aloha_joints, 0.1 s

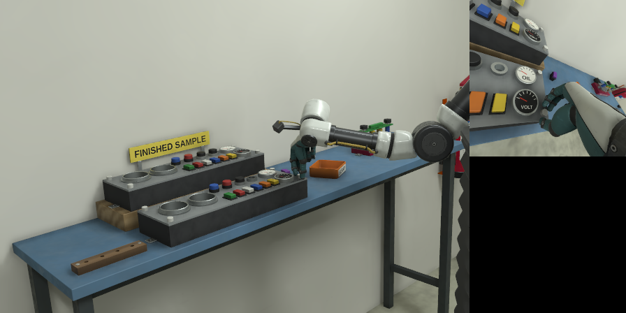R joints 31 -5 70 -39 -84 65, 567 -290 78, 1 -3 -100, 43 -90 3, 20, tips 14 30 124, 24 66 125, 6 64 125, -10 42 57, -22 41 52. Torso joints 442. Base. Camera 325 1266 535, 27 -93 -24, -96 -26 -6
[0.548, -0.080, 1.216, -0.683, -1.471, 1.126, 0.21, 0.014, 0.030, 0.124, 0.024, 0.066, 0.125, 0.006, 0.064, 0.125, -0.010, 0.042, 0.057, -0.022, 0.041, 0.052, 0.442, 0.000, 0.000, 0.000]

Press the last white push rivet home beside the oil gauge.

[0.548, -0.079, 1.216, -0.683, -1.472, 1.126, 0.24, 0.014, 0.028, 0.125, 0.024, 0.066, 0.125, 0.006, 0.066, 0.125, -0.010, 0.041, 0.063, -0.021, 0.040, 0.056, 0.442, 0.000, 0.000, 0.000]
